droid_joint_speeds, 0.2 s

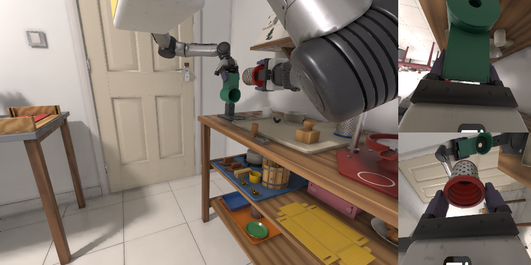R joints 6 40 -40 118 114 -28 11, 373 -61 962, 26 97 -2, 0 -2 -100, 77. L joints 49 57 -62 102 94 -70 120, 479 260 949, -4 -50 -87, 100 -9 0, 63. Torso joints 405. Base. Camera -150 -565 953, 44 85 -29, 89 -46 0

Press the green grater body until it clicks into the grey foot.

[0.00, 0.00, 0.00, 0.00, 0.01, 0.00, 0.00, 0.29, -0.01, -0.02, -0.01, -0.02, -0.02, 0.01, 0.00, 0.44, 0.001, 0.000, 0.000, 0.00]
